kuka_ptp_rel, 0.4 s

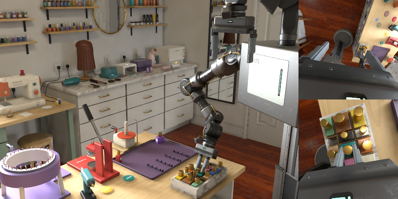R joints 27 59 -121 121 43 -44 -134, 237 -297 79, 45 20 -87, 41 -91 0, 25. L joints 161 16 -122 105 -66 63 -160, 400 149 724, 0 0 -100, 45 -89 0, 110. Torso joints 915. Base. Camera 981 989 881, -33 -90 -28, -94 35 -1

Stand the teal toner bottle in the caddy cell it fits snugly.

R: PTP_REL {A1 0.06, A2 -0.02, A3 -0.02, A4 -0.11, A5 -0.17, A6 0.03, A7 0.19}
R: GRIP(39.7)
